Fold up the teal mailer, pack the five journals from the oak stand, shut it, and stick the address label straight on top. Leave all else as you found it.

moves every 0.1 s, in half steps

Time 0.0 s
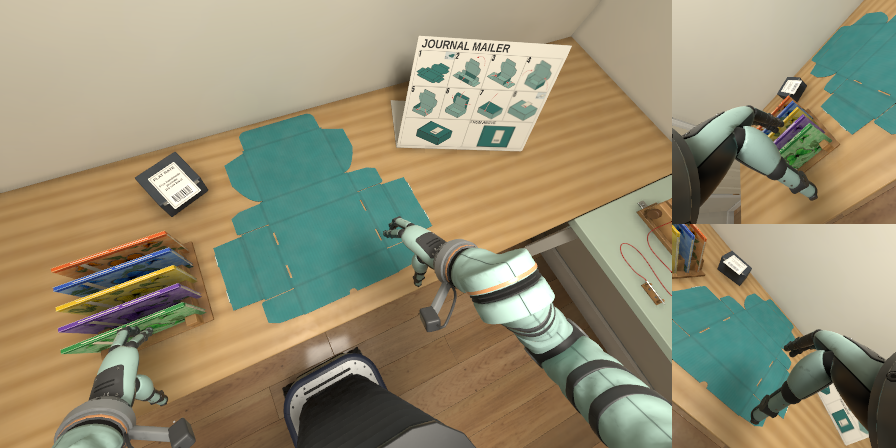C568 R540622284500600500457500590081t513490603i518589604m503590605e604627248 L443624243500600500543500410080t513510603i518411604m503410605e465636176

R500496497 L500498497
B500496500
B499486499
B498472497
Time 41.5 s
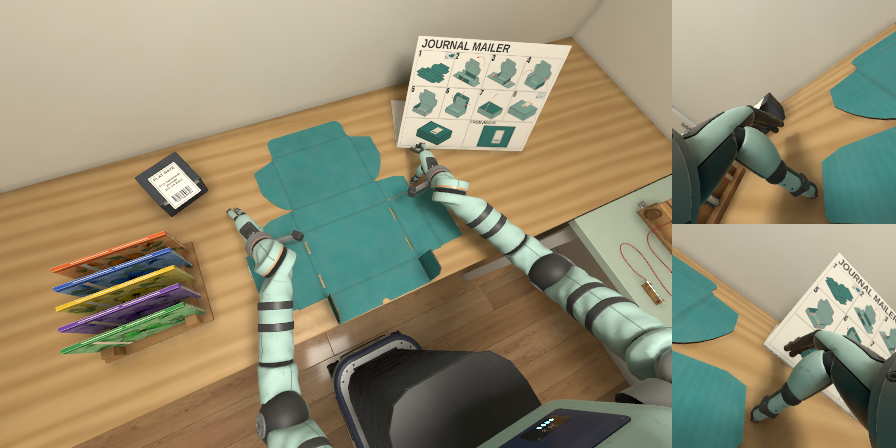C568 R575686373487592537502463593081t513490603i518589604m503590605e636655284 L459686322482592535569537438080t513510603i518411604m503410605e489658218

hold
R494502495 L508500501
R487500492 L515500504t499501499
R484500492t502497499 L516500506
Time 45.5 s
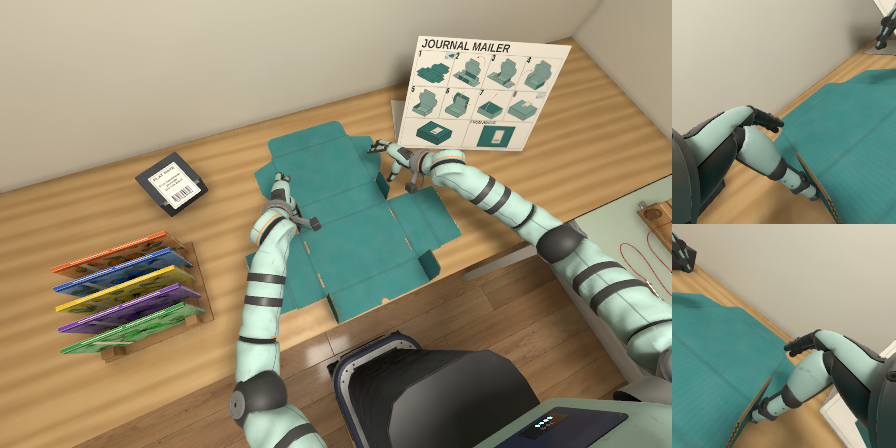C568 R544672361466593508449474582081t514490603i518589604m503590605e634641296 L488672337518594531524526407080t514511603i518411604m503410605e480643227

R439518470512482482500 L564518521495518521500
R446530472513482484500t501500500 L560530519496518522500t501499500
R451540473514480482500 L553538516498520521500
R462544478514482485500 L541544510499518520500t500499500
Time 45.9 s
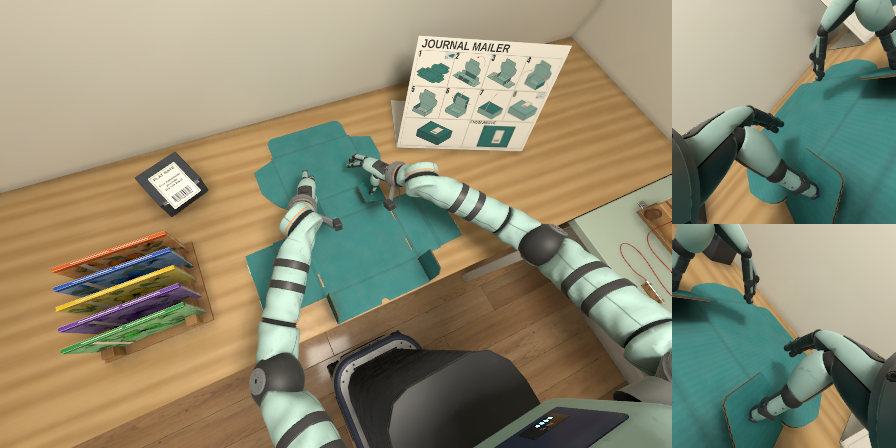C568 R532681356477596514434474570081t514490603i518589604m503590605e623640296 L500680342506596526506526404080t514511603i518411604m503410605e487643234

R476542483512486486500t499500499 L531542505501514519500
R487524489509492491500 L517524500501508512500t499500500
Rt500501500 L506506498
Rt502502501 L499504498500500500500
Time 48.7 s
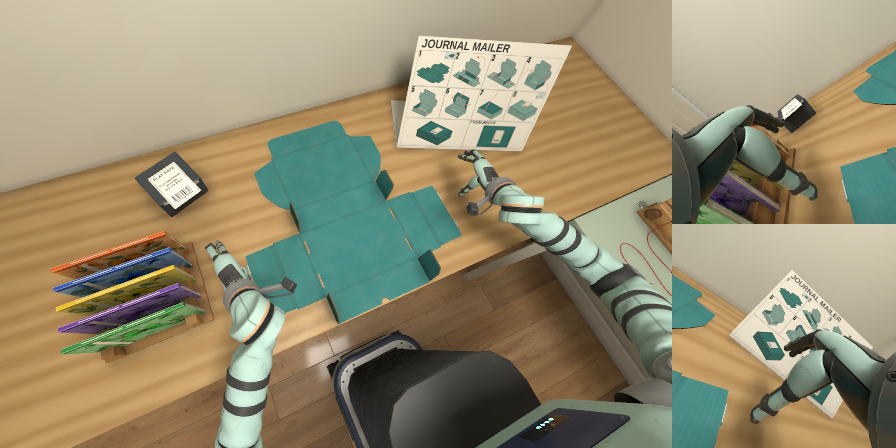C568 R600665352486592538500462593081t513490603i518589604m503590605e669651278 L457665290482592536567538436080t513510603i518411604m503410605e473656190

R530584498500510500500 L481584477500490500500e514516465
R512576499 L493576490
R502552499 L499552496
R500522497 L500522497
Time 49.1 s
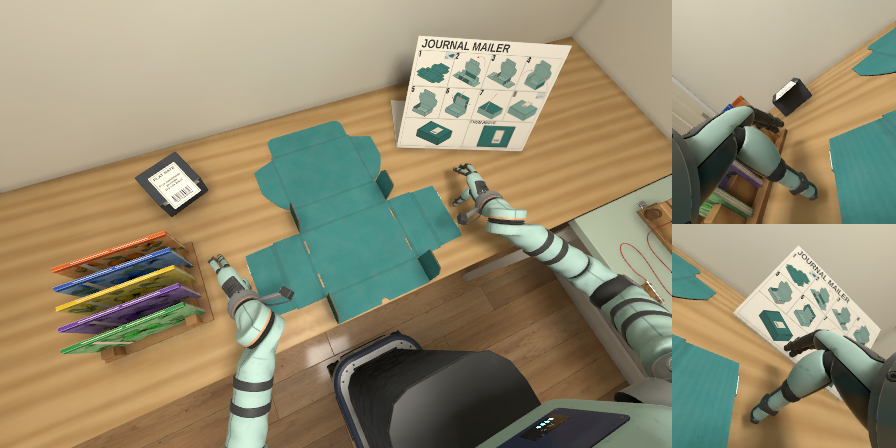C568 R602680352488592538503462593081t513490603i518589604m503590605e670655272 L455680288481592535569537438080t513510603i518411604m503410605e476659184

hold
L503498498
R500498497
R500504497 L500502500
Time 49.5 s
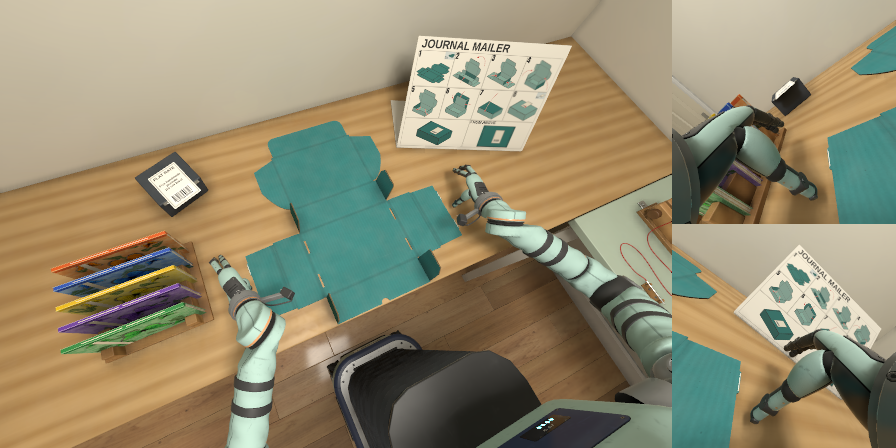C568 R603680352487592538503462593081t513490603i518589604m503590605e670655272 L455680288481592535569537438080t513510603i518411604m503410605e477659184

R500514500 L499514498
R500522500e500500500 L500524497
R500524497 L502526499
R502518499 L502518499
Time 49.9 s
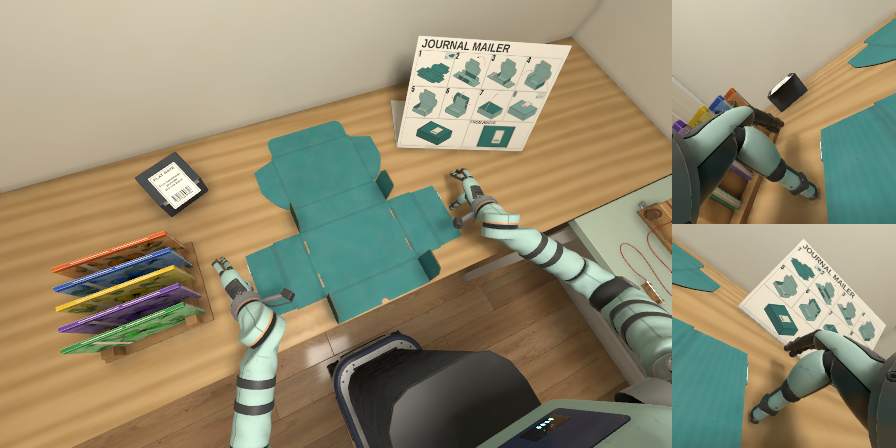C568 R602685352488592538503462593081t513490603i518589604m503590605e670655271 L455685289481592535569537438080t513510603i518411604m503410605e478660184

R502508499
L500500497
Rt499499500
L500500500
R496502498 L504500502t500502500
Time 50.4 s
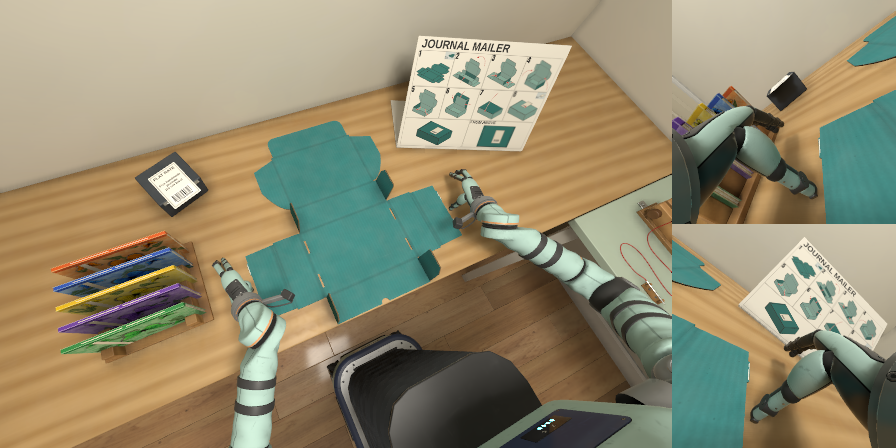C568 R603686352487592537503463593081t513490603i518589604m503590605e670656271 L455686288482592535569537438080t513510603i518411604m503410605e478660184

R489502495 L511500505
R485502493 L516500506t500502499
R484500492t503497499 L519498506
R485500493 L513498505t501501500
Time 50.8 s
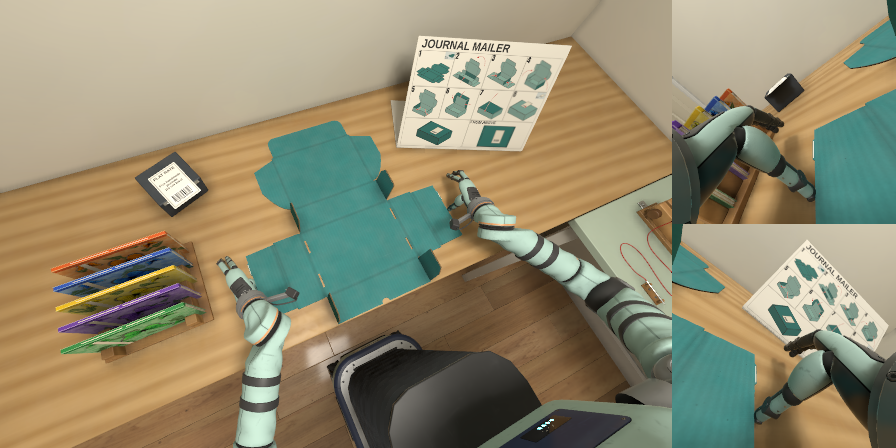C568 R600686351488592537502463593081t508492603i518589604m503590605e668657271 L458686289481592535569537438080t510510603i518411604m503410605e480661185

Rt506496499 L510498503t504502500
R495498496t509495500 L506494501502500499500
R498492497t511495500 L503490500t508503500
R498486497t512495499 L502484499t510504500
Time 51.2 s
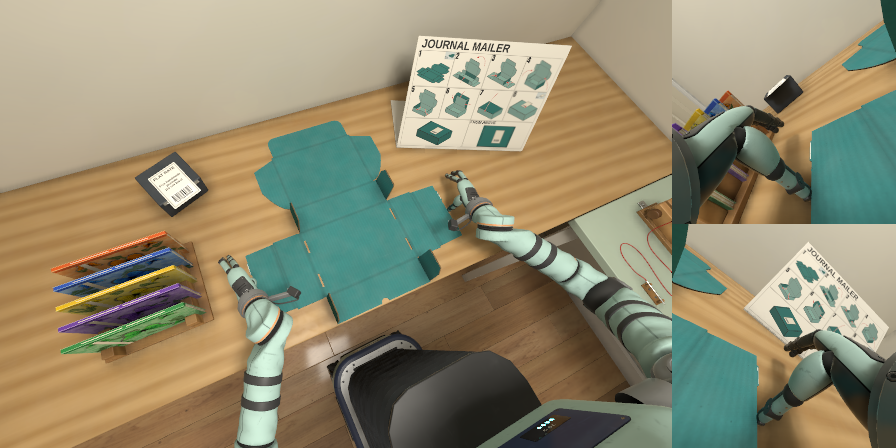C568 R599685350488592537502463593081t507491603i518589604m503590605e667657271 L458685290482592535569537438080t507508603i518411604m503410605e480661185

R500480497t513495499 L503480498t511505499
R497470495t513495499 L506470498t512505499e493496507
R490454493t512495499 L512452504t513505499e493494515
R480444489t513494498 L520442508t514506499e499498523
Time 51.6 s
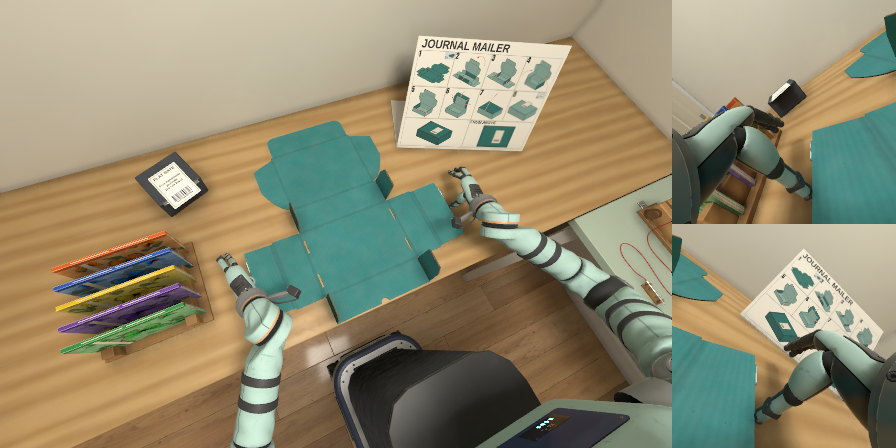C568 R599679350488592538502462593081t509491603i518589604m503590605e667656273 L459679290481592535568538437080t508508603i518411604m503410605e478660186

R474440487t514494498e478498518 L527440510t515506498
R468444486t515493498 L533444511t515506498
R464446484 L536446516t513507498
R464448484t497500500 L538448515t501501500
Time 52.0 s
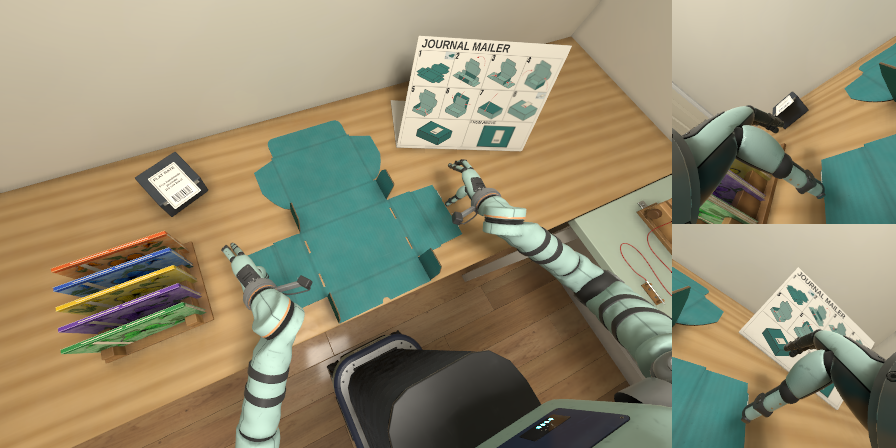C568 R592667347487592538502462593081t523486602i518589604m503590605e662657276 L465667293482592535569537438080t522514602i518411604m503410605e480661193

R460452482t491503501 L539452514t492497501
R472466485t491504501 L529466509t493496501
R500492497t495503501 L502492499t494497501
R523516508e528490498 L480516489
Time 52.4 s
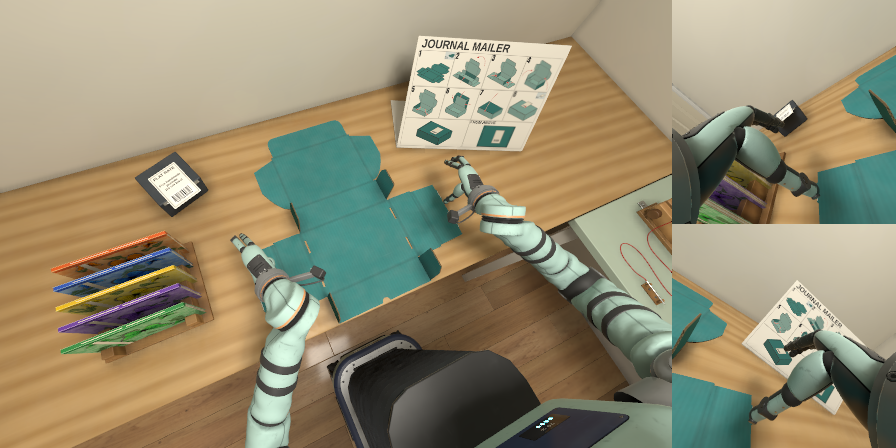C568 R588661345488592538503462593081t514489603i518589604m503590605e656658277 L470661295482592535569537438080t515511603i518411604m503410605e482662198

R535532512e541488493 L468532483
R538542512 L464542481
R534548513 L467548484
R535536514 L465536486e482490471
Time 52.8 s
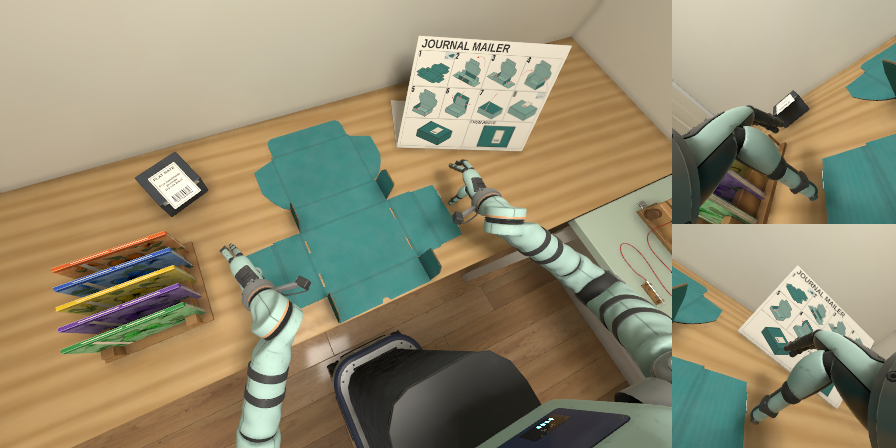C568 R595670349487592538503462593081t513490603i518589604m503590605e664656275 L463670292482592535569537438080t513511603i518411604m503410605e480661190

R542510514 L460510482e474482474
R538492512 L464492481
R521490505 L483492490
L495494496
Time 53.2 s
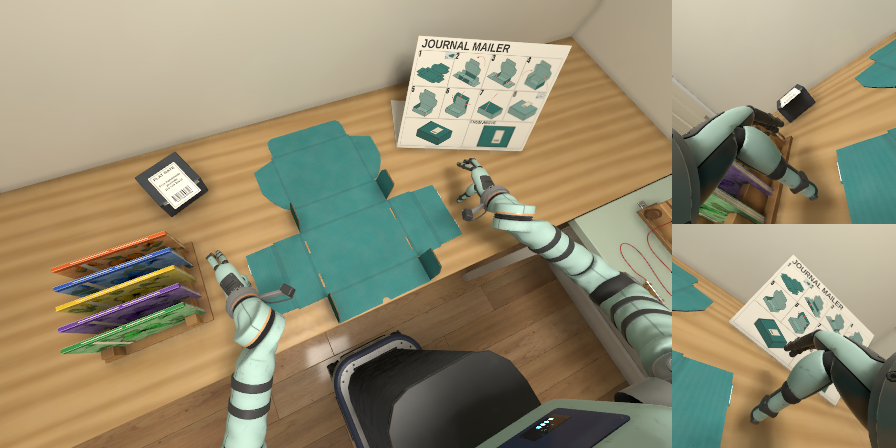C568 R602672351487592538503462593081t513490603i518589604m503590605e670654274 L456671289482592535569537438080t513511603i518411604m503410605e476658186

hold
hold
R502530503 L500530497
R506558505500498500500 L502558496
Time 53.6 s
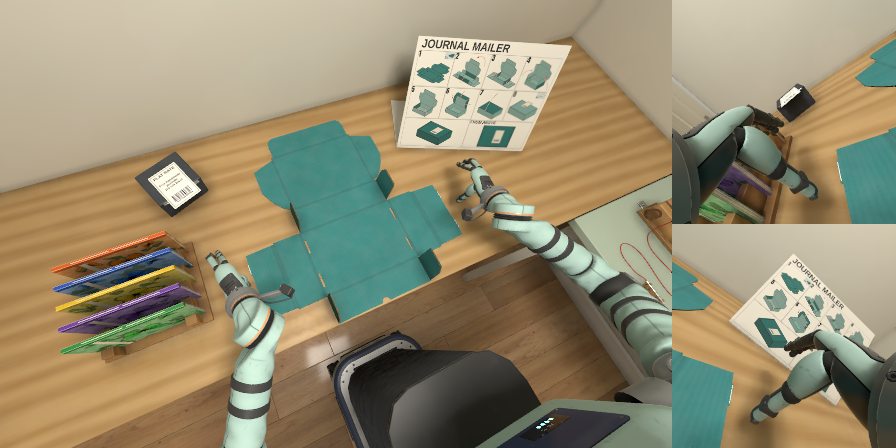C568 R602674352488592538503462593081t513490603i518589604m503590605e669654273 L456674289482592535569537438080t513510603i518411604m503410605e476658185

R505552504e503504493 L500552497
R503534500e500502497 L500534497
R500526497e498506497 L500526497
R500522497e497506495 L500524497500498500500
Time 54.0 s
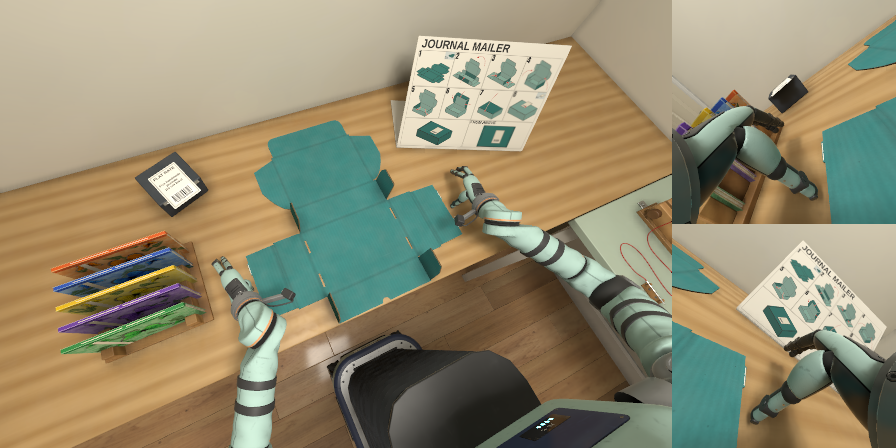C568 R603684353487592537502463593081t513490603i518589604m503590605e670655272 L455684288482592535569537438080t513510603i518411604m503410605e478661184

R500512497 L502512499
R500502497
hold
L500500500
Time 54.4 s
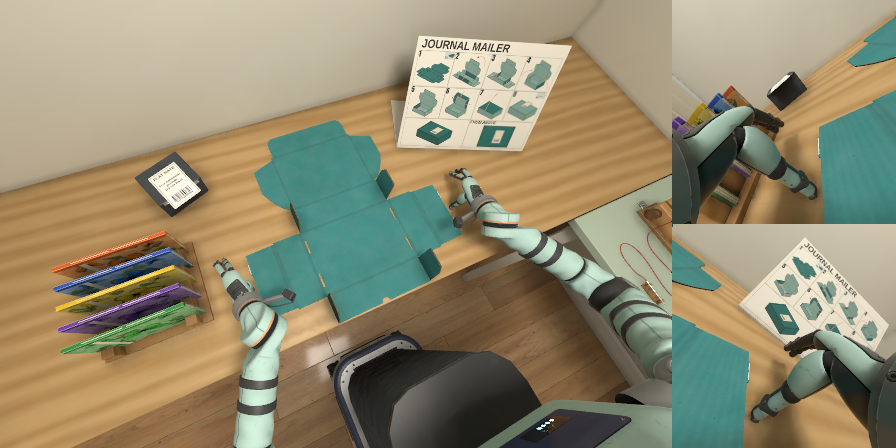C568 R603686352487592537502463593081t513491604i518589604m503590605e670656272 L456686288482592535570537439080t513510603i518411604m503410605e479661184

Rt500498499
R493502497 L507500503
R485500493 L513500505t500501500
R483500493 L517500507
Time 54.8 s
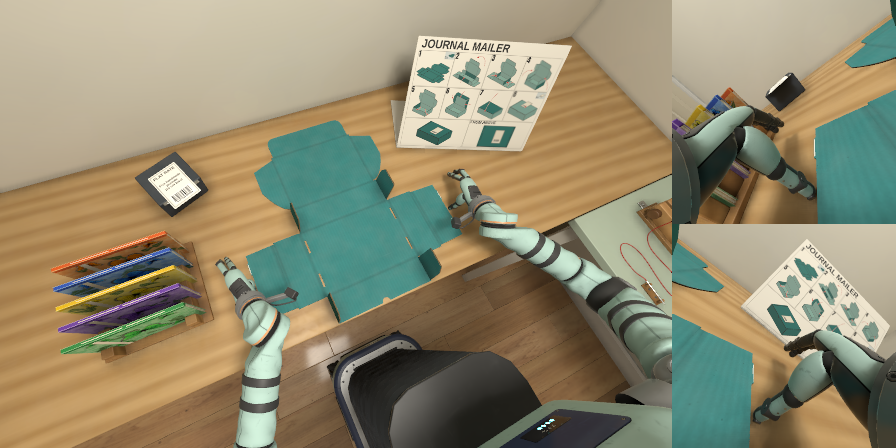C568 R601686352487592537502463593081t510491603i518589604m503590605e668656272 L457686289482592534570537438080t511509603i518411604m503410605e480662185

R484500492t503497500 L517500507t502502499
L512500504t504503499
R495500496t507496499 L506498501
R496494498t508495499 L503494500t510505500
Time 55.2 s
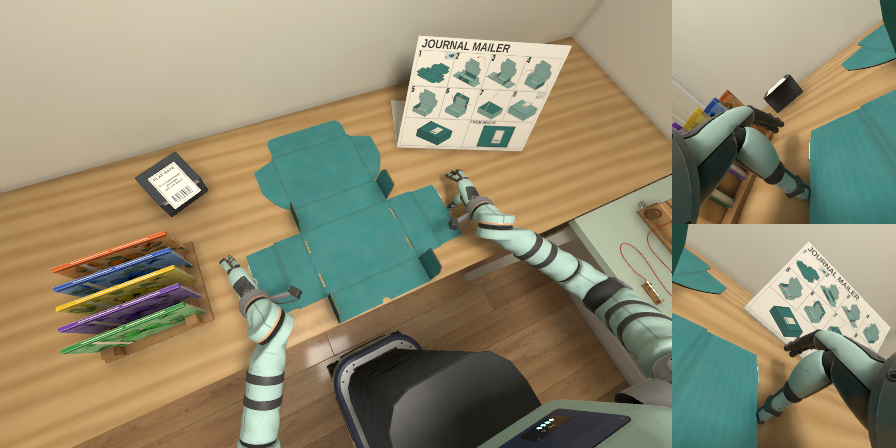C568 R599686351488592537501463593081t507493604i518589604m503590605e667657272 L459686290482592534569537438080t506508603i518411604m503410605e481662186

R498486497t509494499 L502486499t511505500
R498480497t511494499 L502480499t512505499
R498478497t512494499 L503476498t513505499e493494505
R493462493t512494498 L511460502t513505499
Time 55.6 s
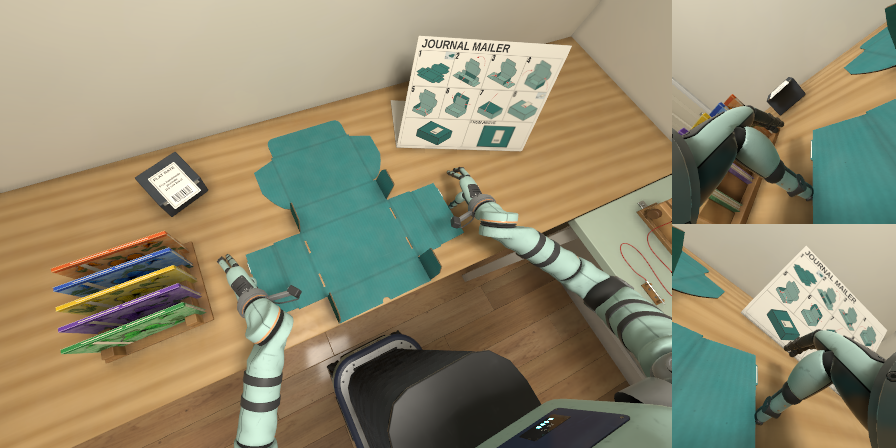C568 R599682351488592538501462593081t509491603i518589604m503590605e668657272 L459681290481592535569537438080t509509603i518411604m503410605e480661186

R484446492t513494498e490496514 L516446506
R477440489500502503500e481498518 L524440510t513505498
R471442486t514494498e473502517 L531440512t513505498
R464446484t512494498 L534444513
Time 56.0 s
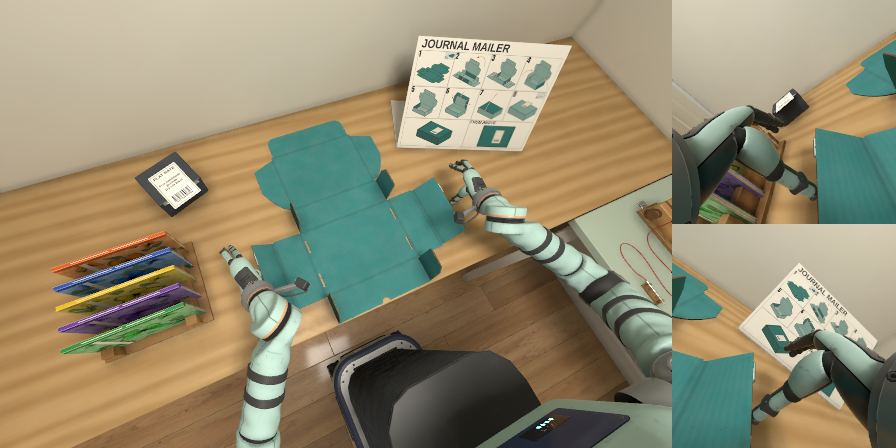C568 R595669349487592537501462593081t514488603i518589604m503590605e665656275 L464669292481592535569537438080t515511603i518411604m503410605e480661190

R461446483t511495498 L538448515t511504498
R460450482 L542452517
R463458482t505498499 L539458514t506502499
R487480492t502499500 L515480504t503500500
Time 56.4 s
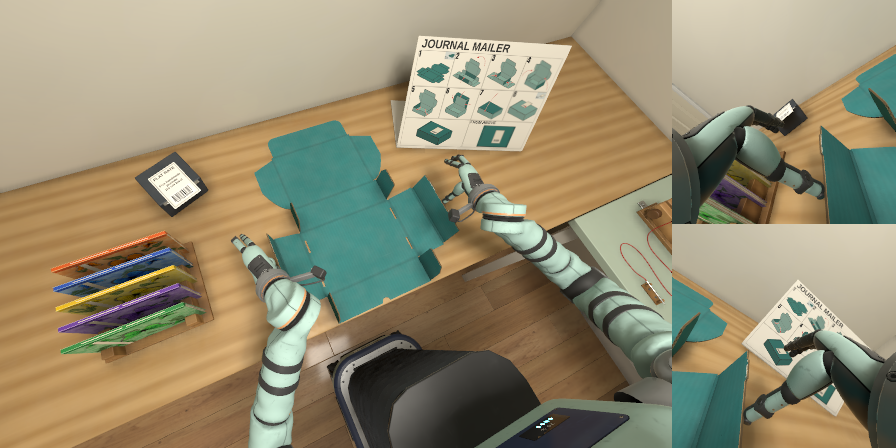C568 R587661346487592537502463593081t520485602i518589604m503590605e656658278 L471661295482592535569537438080t521514602i518411604m503410605e484663199

R514506502t501501500 L487506492e486494488
R529526509t500501501 L472526485t501499500
R535538512t499502501e539490489 L466538483t500499500
R534546513t499501501 L467546484t500499500
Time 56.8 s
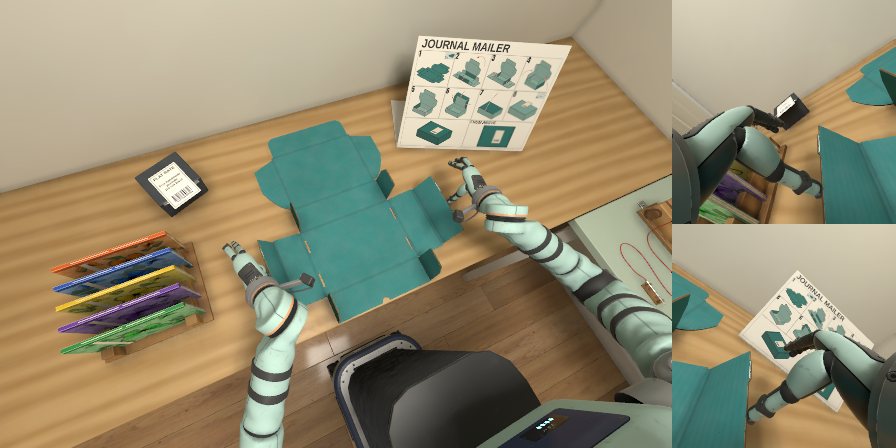C568 R594668348487592537502462593081t516488603i518589604m503590605e662656276 L464667292482592535569537438080t518512602i518411604m503410605e481661193

R534546513t499501500 L470546485t500499500
R538522515t500501500 L464522484
R540496515t500501500 L460496482t500499500
R527490507t498501500 L474490487t498499500
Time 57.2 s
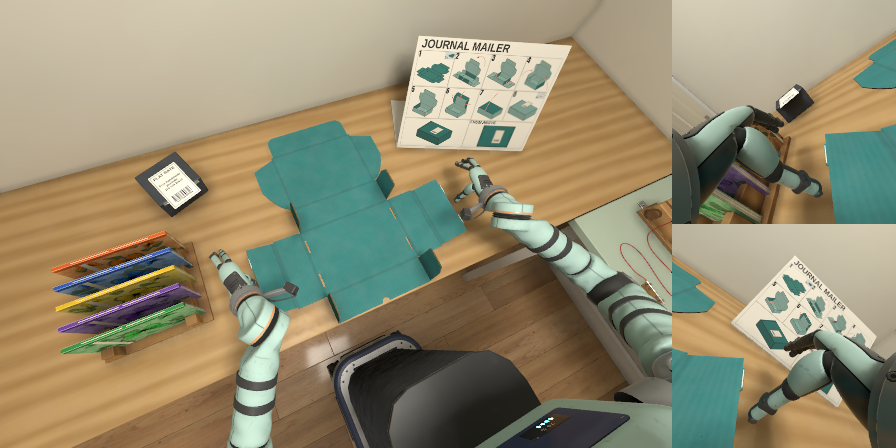C568 R601672352487592537502463593081t515489603i518589604m503590605e669654274 L457672289482592535570537439080t518511602i518411604m503410605e478660187

R510494500 Lt495500501
Rt498500500
hold
L502496496500502500500t498493501i500502501m500503500
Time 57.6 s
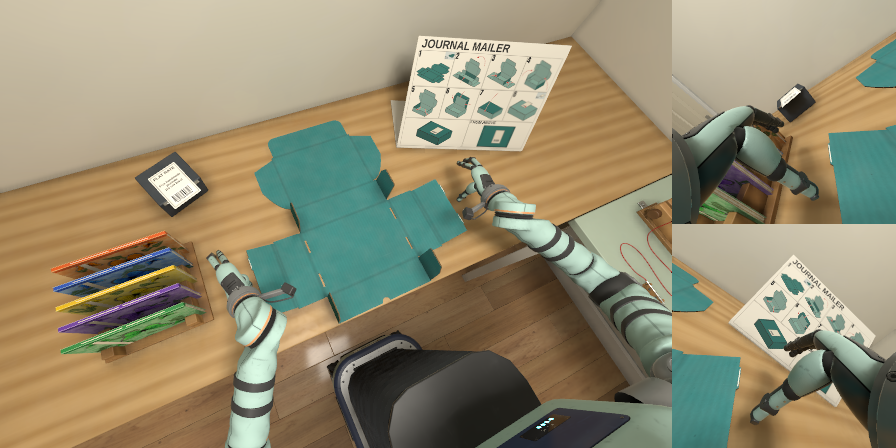C568 R602672352487592537502463593081t513489603i518589604m503590605e669654274 L456671289482592535569537438080t514511603i518411604m503410605e477659187

R499490491499494498500 L510488493498510501500t499487501i500508501m500508500
R497482482498486497500 L518480487494518502500t499484501i500511501m500512500
R496476473498478494500e527472510 L526472484491524501500t500487500i500512500m500512500
R494472470497474492500 L532466482490530503500t500488500i500511500m500512500e463464482
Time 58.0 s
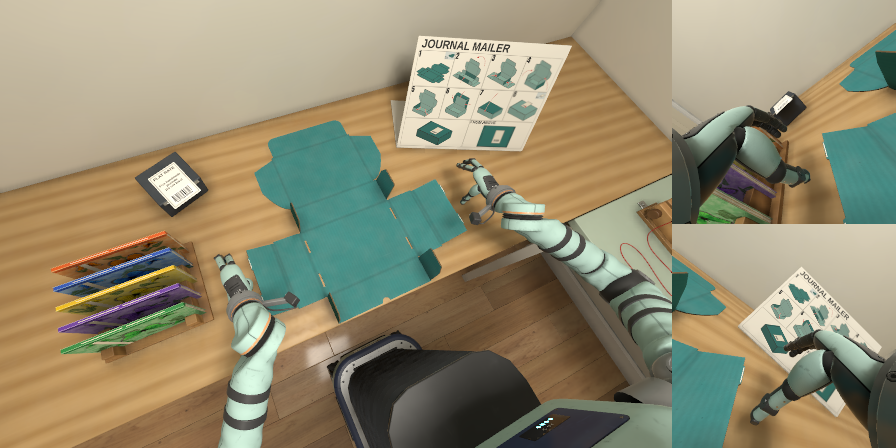C568 R601668348486593535489464593081t513489603i518589604m503590605e673651275 L461667286485593533559535427058t513494604i518424605m503423605e474656184

R492470469494474492500 L533466481490534503500t500487500i500511500m500512500
R492470469494474492500 L532466480490534503500t500493500i500512500m500512500
R492472469494472492500 L535464480488534501500t500495500i500511500m500512500
R492472469494472492500 L535464480488534501500t500497500i500505500m500505500
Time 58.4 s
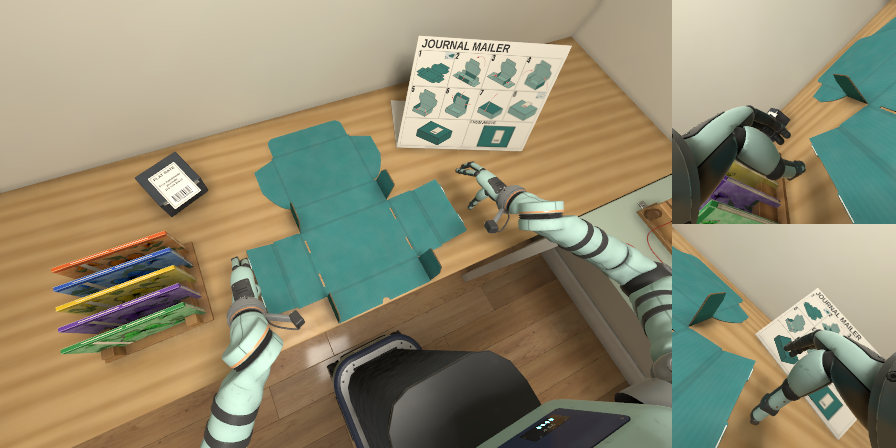C568 R599662341486595528468469589081t513489603i518589604m503590605e679643277 L469660282491596528537529412034t513485605i518438606m504438605e466647180

R492472469494472492500 L535470480490534503500i500504500m500504500
R490472468493474493500 L534476483490534503500t500497500
R478474466493474493500 L535482487491534501500t500496499i500505499m500503499
R463480462495474493500 L536488489493536500500t500499500i500501500m500501500
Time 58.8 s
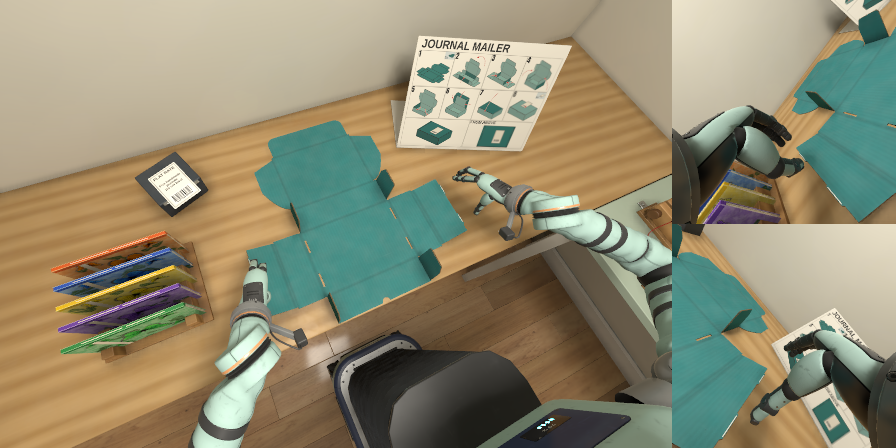C568 R595657334487597521448475582081t513489603i518589604m503590605e682635280 L477656279495597523512523403027t513481604i518442605m504441605e460638178

R447488459495476493500 L535494490494536502500t500499500
R433494461494478495500 L534496488494534502500
R426498462494480495500 L534496488494534502500
R426500462494482495500 L535496490494536502500
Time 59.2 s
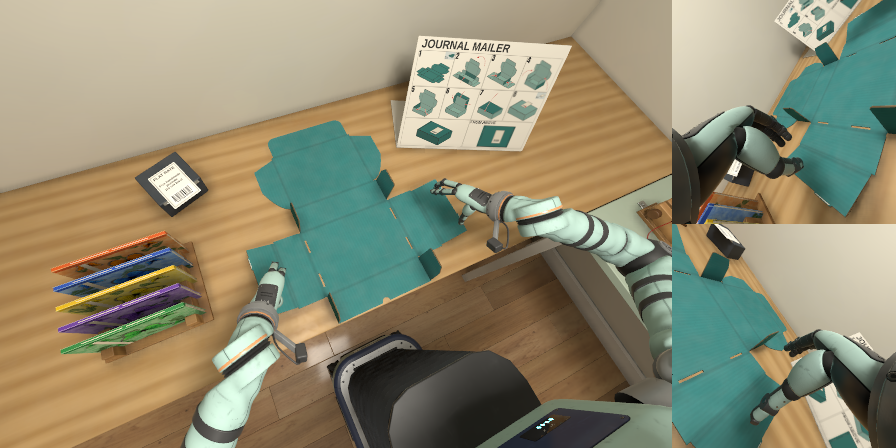C568 R580657325489598515435481573081t513489603i518589604m503590605e673636287 L484656277499598519485518403027t513481604i518441605m504440605e458633178

R428500461494484495500 L536496492494536502500
R429500462495484496500 L535498490494534502500
R427500463495484496500 L535496490494534502500
R427500463494484495500 L537496491494536502500
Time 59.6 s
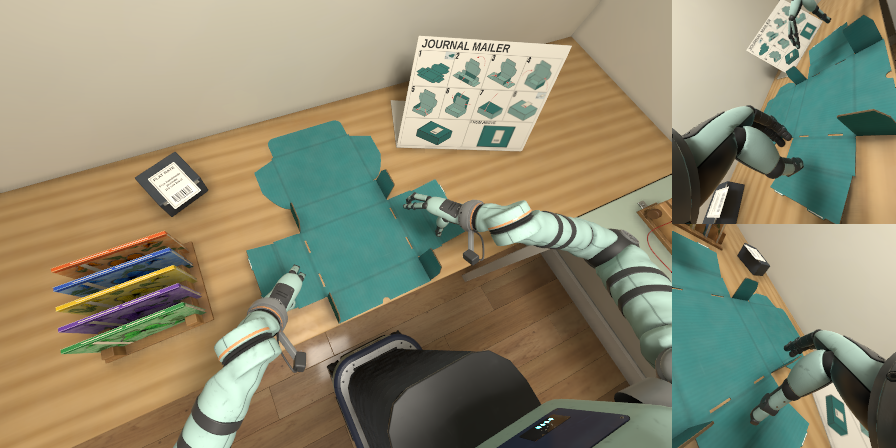C568 R564658316491599510426487565081t513489603i518589604m503590605e658639293 L492656275501599514460513409027t513481604i518441605m504440605e456630181

R427500463494482495500 L537496491494536502500e500500524
R429500462495482496500 L535498490494534502500e501502526
R428500461495484496500 L535498490494534502500e501500529
R429500462495484496500 L537496491494534502500
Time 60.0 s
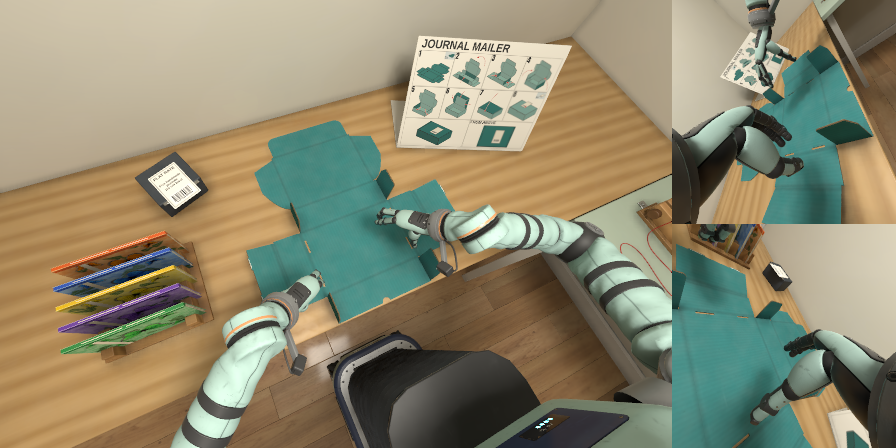C568 R547659308495600505417493556081t513489603i518589604m503590605e642639297 L500656273502600509437508423027t513481604i518441605m504440605e456630186

R429502462495482496500 L537494491495534503500
R432510463495484496500 L537496491495534503500
R445530471498488497500 L537496491492534503500
R458552479499490498500 L537498491492536503500
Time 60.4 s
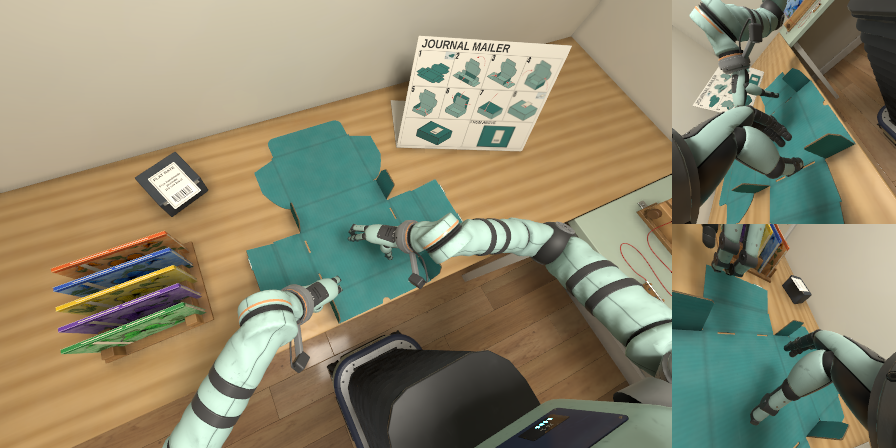C568 R533664300499600501411498546081t513489603i518589604m503590605e627640297 L508656271501600504418503442027t513481604i518441605m504440605e456629193

R479568488 L537508491494536502500
R497574495498498501500 L536520492494532502500
R503564498 L525538494497520502500
R503550498 L512548496498510501500
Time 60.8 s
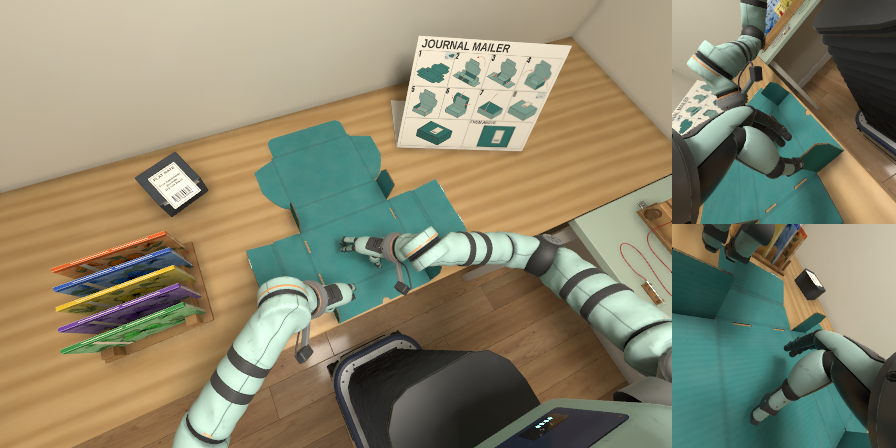C568 R531680299499600500410499544081t513489603i518589604m503590605e626646292 L514663270500600500408500460027t513481604i518441605m504440605e458631199

R503526498501500502500 L505530497
hold
R503498500 L502498499
R503498500
R503500500 L503500498t500498500i500503500m500503500
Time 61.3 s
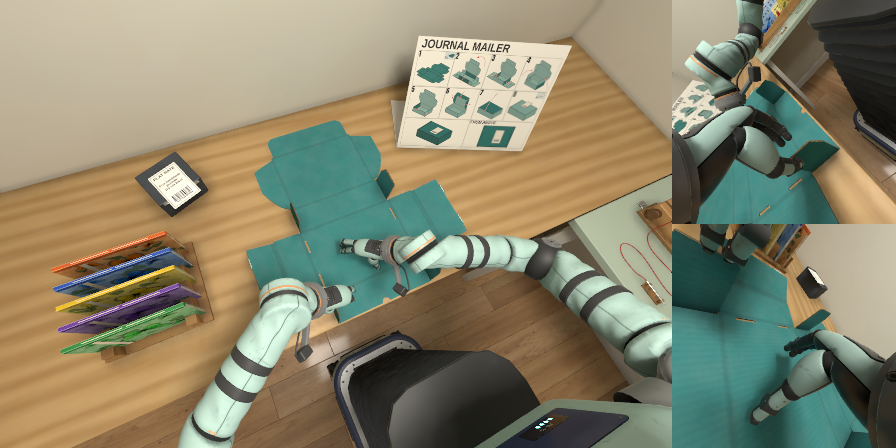C568 R531682299498600501410498544081t513489603i518589604m503590605e627648290 L514666270500600500408500460027t513481604i518441605m504440605e459634199

R503514500 L504514499t500495500i500506500m500505500
R502530499 L503530500m500505500e513528498
R503538498 L503536500t500496500i500506500m500505500
R503536498 L503534500501500502500t500496500i500506500m500505500
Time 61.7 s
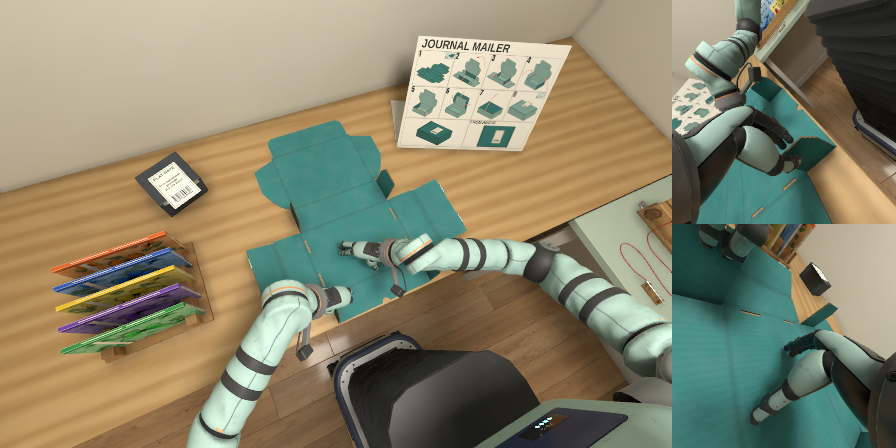C568 R532688300499600501410498544081t513489603i518589604m503590605e627651289 L514672270500600500408500460017t513476604i518447606m504446605e461638198

R502520499 L504520499i500506500m500505500
Lt500496500i500506500m500505500
Lt500496500i500506500m500505500
Rt500501500 Lt499496500i500506500m500505500
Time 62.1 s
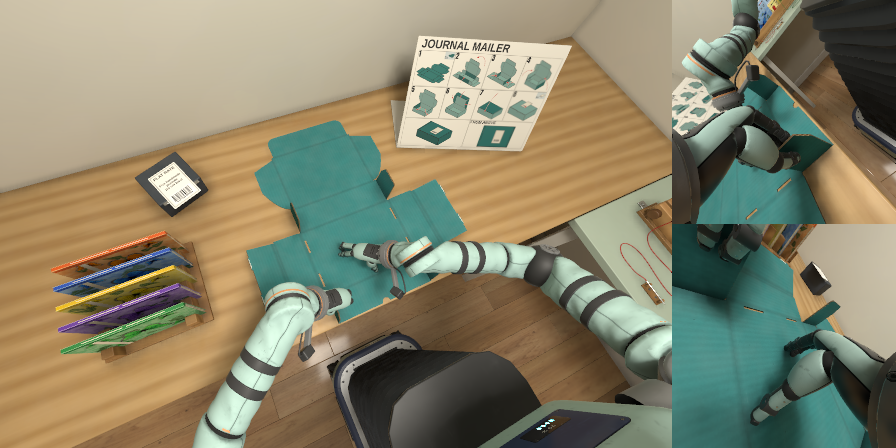C568 R531690300497600502410497544081t513489603i518589604m503590604e628651288 L515675270500600500408500460007t513472604i518454606m504452606e462640198

Lt499496500m500506500
Rm501500502 L500498500t500495500i500503499m500505500
Lt500499499i500503499m500501499
Rt500502501 Lt501489496i499509497m500503498
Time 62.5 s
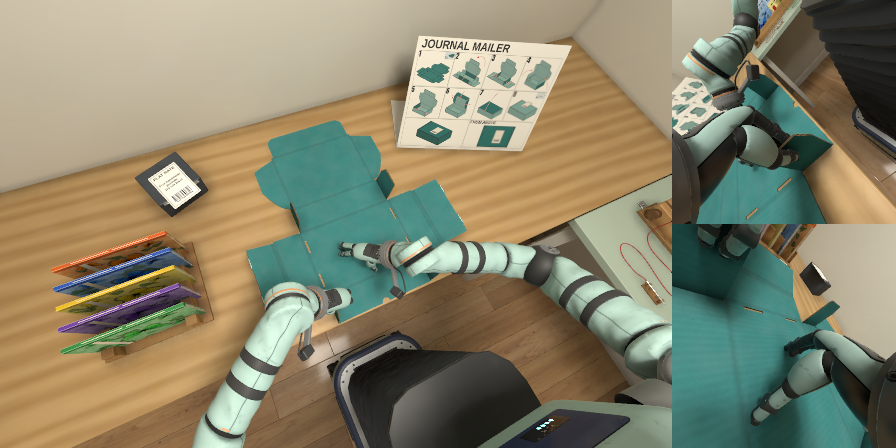C568 R531689300497600502411496544081t513489602i518589604m503590605e628652288 L515675270500600500408500460001t513470605i518457606m503457606e462640198

Lt503478490i498516493m500506496
Rt500502500 L500496503t504472486i498520490m501509495
Rt500500499 L496494512499500498500m501508495
Rt500499499 L490490524496500498500t503473486i497520489m501509495
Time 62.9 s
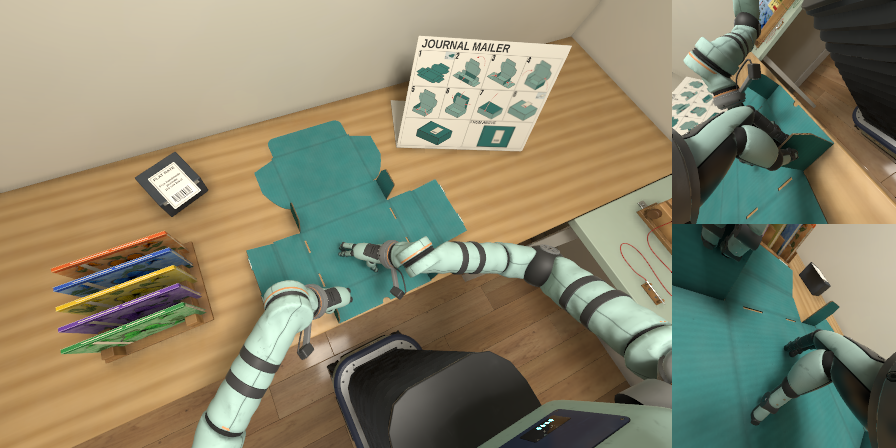C568 R531689300497600502411496545081t513489602i518589604m503590605e628652288 L514674271500600500408500460000t513468604i517458605m505457605e463640199

Rt499497498 L484490536494500499500
Rt499496498 L481494546494500499500
Rt499497498 L480500548496500498500
R502508496498500497500m502493502 L480506548496500498500
